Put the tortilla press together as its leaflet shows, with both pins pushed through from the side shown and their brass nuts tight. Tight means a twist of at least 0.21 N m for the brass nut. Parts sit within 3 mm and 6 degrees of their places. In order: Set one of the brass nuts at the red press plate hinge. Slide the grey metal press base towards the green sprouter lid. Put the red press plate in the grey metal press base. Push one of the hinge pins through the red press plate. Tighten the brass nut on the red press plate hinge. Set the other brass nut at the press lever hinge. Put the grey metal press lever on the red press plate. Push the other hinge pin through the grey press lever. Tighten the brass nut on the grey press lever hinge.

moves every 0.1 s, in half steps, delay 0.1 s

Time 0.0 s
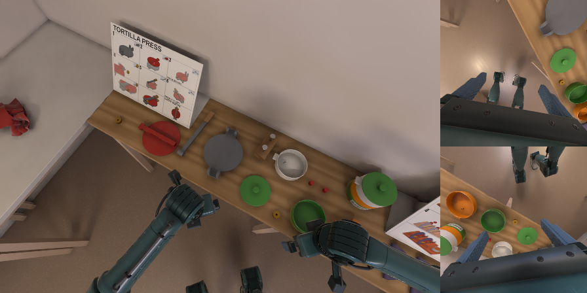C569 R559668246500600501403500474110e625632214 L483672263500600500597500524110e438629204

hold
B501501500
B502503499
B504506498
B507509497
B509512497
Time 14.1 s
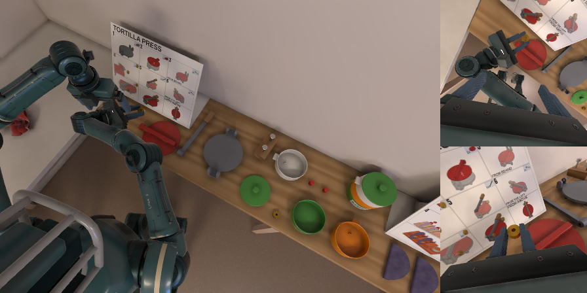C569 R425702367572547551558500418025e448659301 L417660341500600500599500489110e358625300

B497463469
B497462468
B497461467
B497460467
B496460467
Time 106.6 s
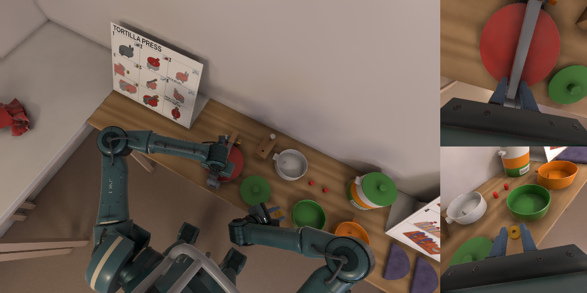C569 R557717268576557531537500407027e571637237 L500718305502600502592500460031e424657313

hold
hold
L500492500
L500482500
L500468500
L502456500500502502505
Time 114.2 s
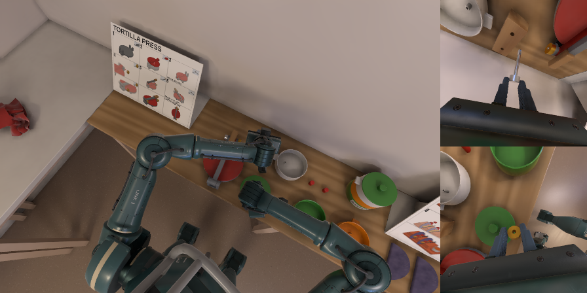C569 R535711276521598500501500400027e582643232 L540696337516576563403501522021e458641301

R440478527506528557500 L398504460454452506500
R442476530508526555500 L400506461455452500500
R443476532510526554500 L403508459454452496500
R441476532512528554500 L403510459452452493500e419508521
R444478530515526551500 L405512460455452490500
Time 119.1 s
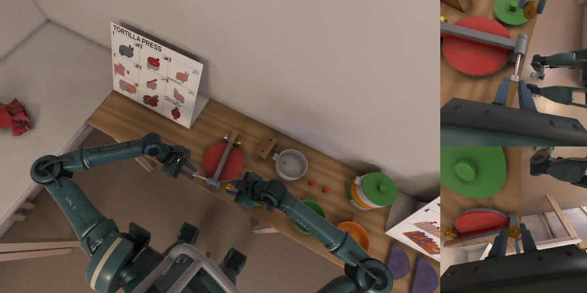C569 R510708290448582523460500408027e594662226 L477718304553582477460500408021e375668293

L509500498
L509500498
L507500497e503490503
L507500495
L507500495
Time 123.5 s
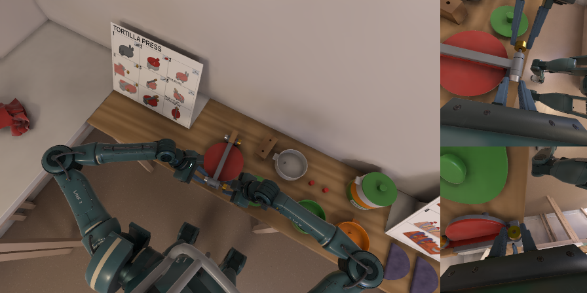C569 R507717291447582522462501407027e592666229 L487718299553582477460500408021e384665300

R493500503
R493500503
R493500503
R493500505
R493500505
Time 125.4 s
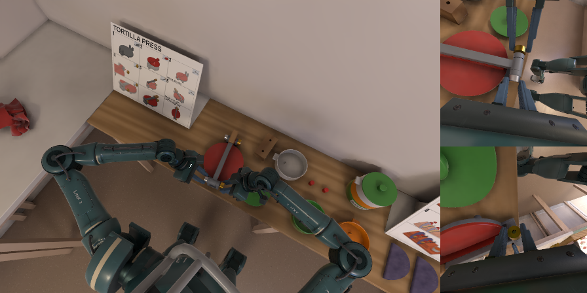C569 R505717292439579503463475410027e589670234 L487718299553582477460500408021e384665300

R497500497464500514500
R497500497471500512500
R498500498477500509510
R498502498488500506507
hold
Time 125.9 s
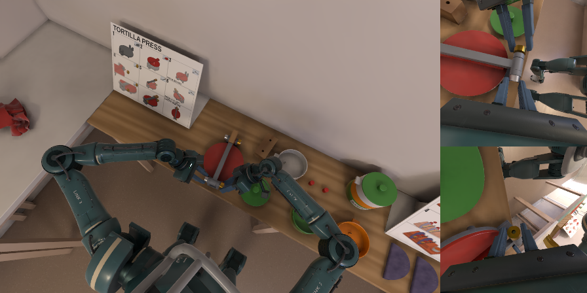C569 R504716292431570482468448421034e584676239 L487718299553582477460500408021e384665300

R500500500
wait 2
R506494501
R512488503500500498500
R519480504499498496500
R521472505497492493500
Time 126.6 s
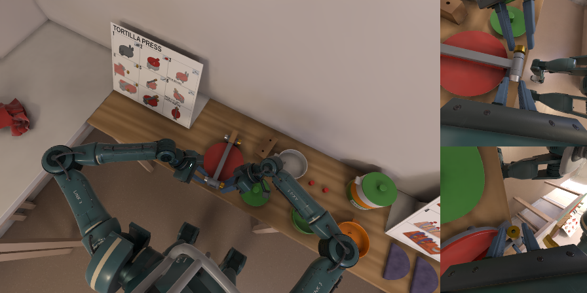C569 R505715292431570482468448421034e585676239 L487718299553582477460500408021e384665300

R520468502495482485500
R515468497496472474500
R508472494495462466500
R504476493497454460500
R502482492500450455500
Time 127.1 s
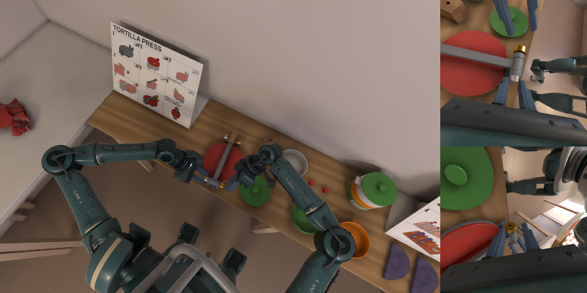C569 R510708292449580468474450417034e577666245 L487718299553582477460500408021e384665300

R503484495504448454500
R503486497510446457500e423442523
R504486501513448460500e428434510
R504488501517448461500e434428499
R503492505521448464500e444438493
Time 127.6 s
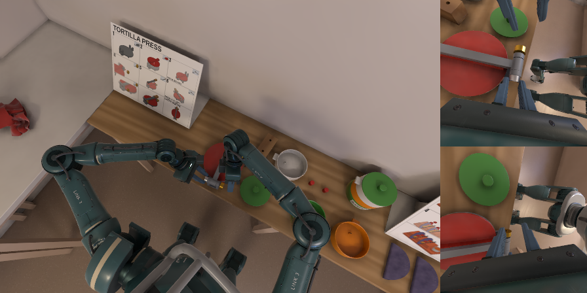C569 R511703290502592461498461408034e556652253 L487718299553582477460500408021e384665300

R503494507524448467500
R500496508526446469500
R498496510527446473500
R495496511530446476500
R493498511532444477500
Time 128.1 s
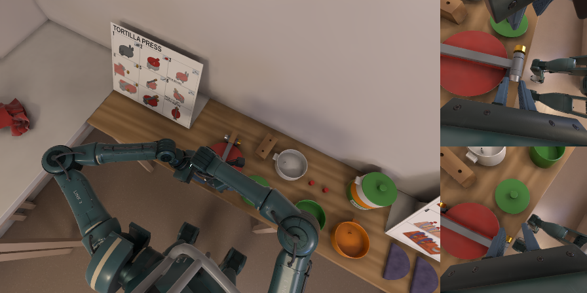C569 R511702292542590493535477409034e546638250 L487718299553582477460500408021e384665300

R491500512534444479500
R489504512533444483500e513482487
R487504511534444487500e522488486
R485508511533446491500
R486510509531448491500
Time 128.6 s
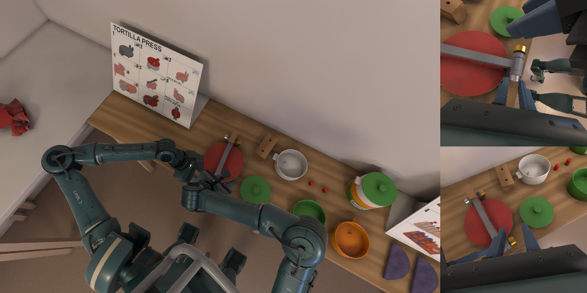C569 R508702295548576544574492433034e547632246 L487718299553582477460500408021e384665300

R487512505526458494500
R487512501519468496500
R492510498511482498500
R497508497
R498506498502498500500
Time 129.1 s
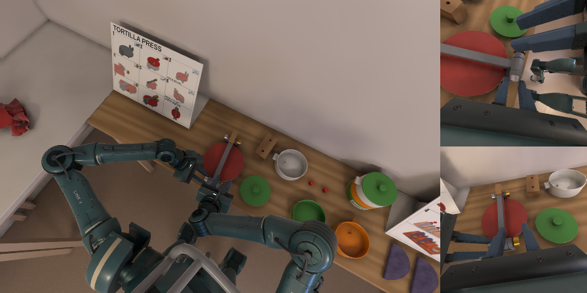C569 R505705296531562572592499461034e549630244 L487718299553582477460500408021e384665300

hold
hold
hold
R500502500500500500472
R500506502
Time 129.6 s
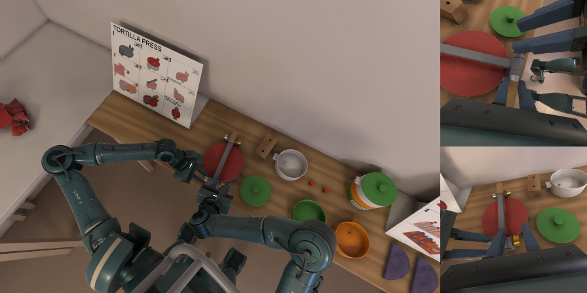C569 R505706296530561573592500462034e549631244 L487718299553582477460500408021e384665300

R502510502
R502510502
R502512502
R501514504
R501514504
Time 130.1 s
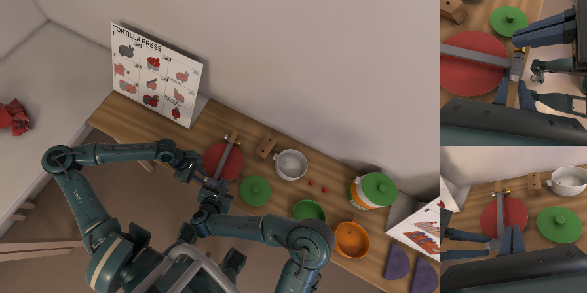C569 R505709297530561573592500462002e549632245 L487718299553582477460500408021e384665300

R501512504
R498514498
R497516493
R503520505e492506506
R508526518498500500500
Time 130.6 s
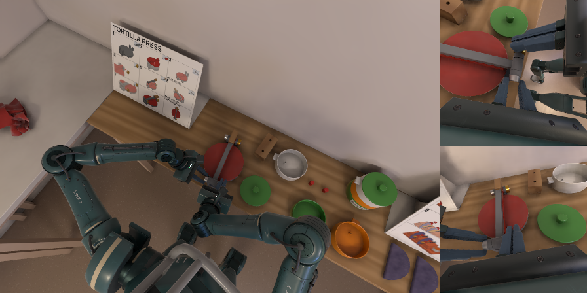C569 R505712297531560574592500462002e548634247 L487718299553582477460500408021e384665300

R511532523
R511532525
R513534525
R511534523
R506524512
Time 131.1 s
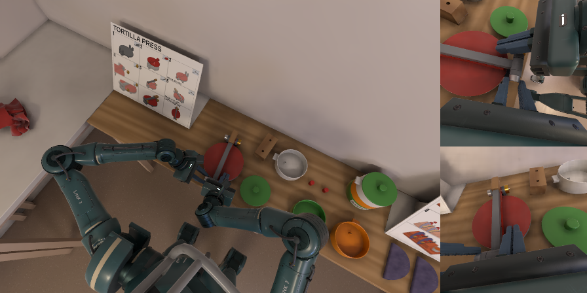C569 R508718305531560573592500462002e548638249 L487718299553581477460500408021e384665300

R502514500
hold
hold
R502504500
R503494503
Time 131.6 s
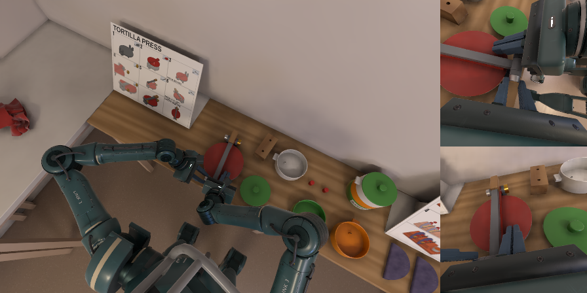C569 R509719306530561573592500462002e549639250 L487718299553581477460500408021e384665300

R498480491
R488464473e493470484
R481464459
R481470457
R487488468
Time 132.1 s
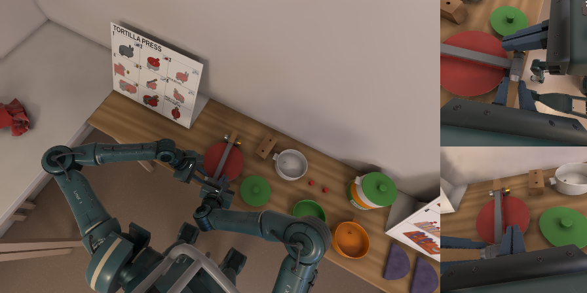C569 R506712300530561573592499462002e548635247 L487718299553581477460500408021e384665300

R495506485
R503520505
R508528518
R511534525
R511534525
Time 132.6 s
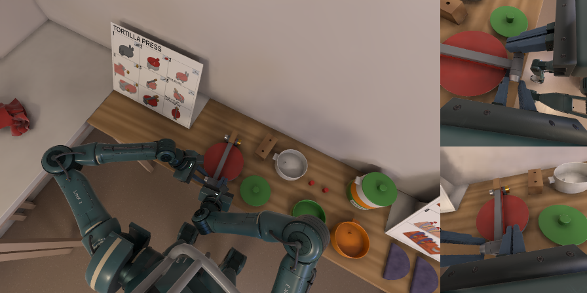C569 R506714300531560574592500461002e548635248 L487718299553582477460500408021e384665300

R511534525
R511536523e495518511
R510518519
R506500510
R498480491
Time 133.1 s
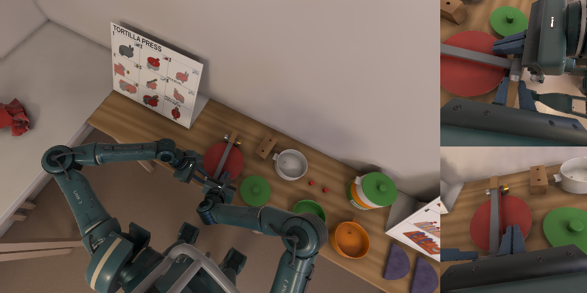C569 R509719306530561573592500462002e548638249 L487718299553581477460500408021e384665300

R488466473
R481464459
R481470457
R487490468
R495508487
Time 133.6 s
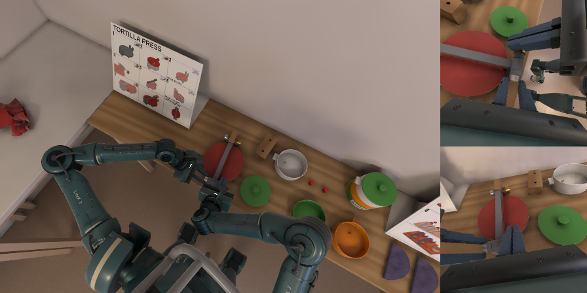C569 R505711297530561573593499462002e548634247 L487718299553581477460500408021e384665300

R503520507e492506506
R508528518
R511532525
R513532525
R513534525
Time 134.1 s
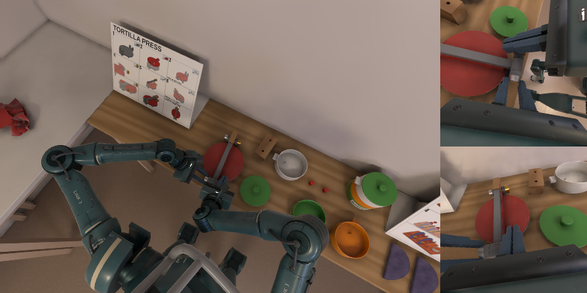C569 R507715301531560574592500462002e547635248 L487718299553582477460500408021e384665300

R511534523
R510518519
R506500510
R498480491
R487464475e495472485
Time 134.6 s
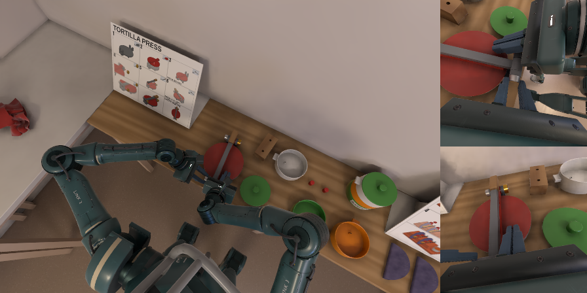C569 R509718306531561573592499462002e549639249 L487718299553581477460500408021e384665300

R481464459e489468483
R481470457
R487490468
R493508484
R501520504
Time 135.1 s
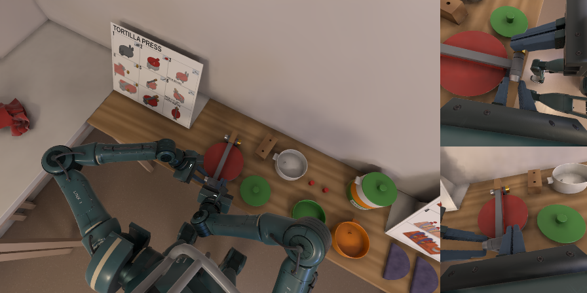C569 R505712297531561573592499462002e547633246 L487718299553581477460500408021e384665300

R508526518
R511534525
R512536527
R511534525
R511532523
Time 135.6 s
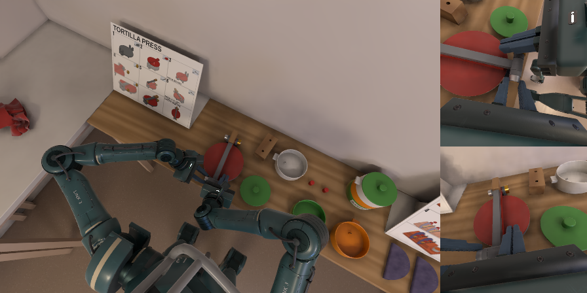C569 R508716303531560574592500461002e548636249 L487718299553581477460500408021e384665300

R508518518e499508504
R506502510e498496498
R498478491
R488464473
R483464459
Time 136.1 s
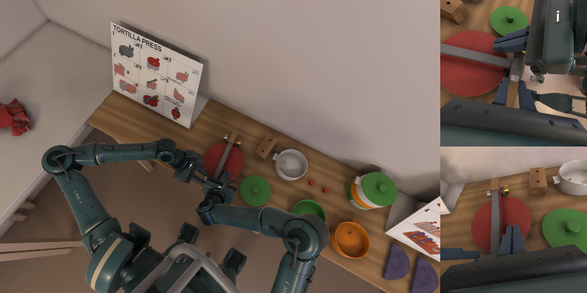C569 R508716304531561573592499462002e548637248 L487718299553581477460500408021e384665300

R481472457
R487490468
R493508484
R501520506
R508526520e496512509
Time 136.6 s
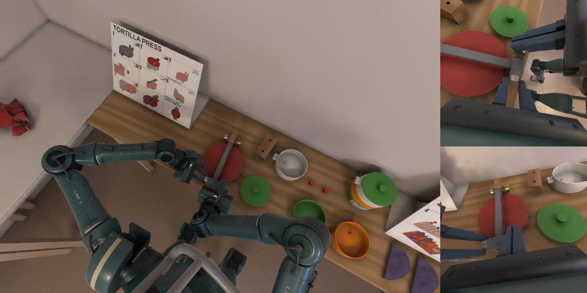C569 R505712297531560573592499462002e547633246 L487718299553582477460500408021e384665300

R511532525
R513534525
R513536525
R511534525
R508518518
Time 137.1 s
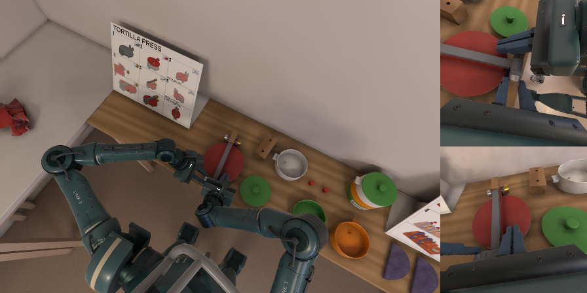C569 R508718304531560574592500461002e548637249 L487718299553581477460500408021e384665300

R504500509
R498478491
R488464473
R483464459e491468484
R481472457e489472485
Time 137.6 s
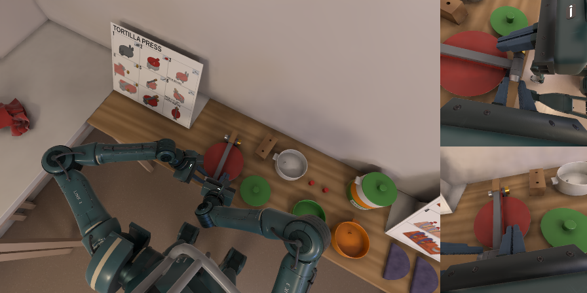C569 R507714302530561573592499462002e549636248 L487718299553581477460500408021e384665300

R487490468e489486493
R493508484
R503518505
R508526518
R511532525
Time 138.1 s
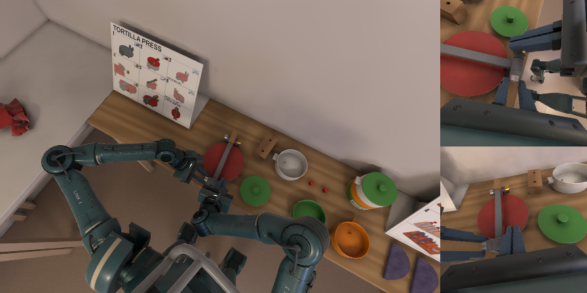C569 R506713298531560574592499462002e547633247 L487718299553582477460500408021e384665300

R510536527
R511534525
R511534523
R507526514
hold
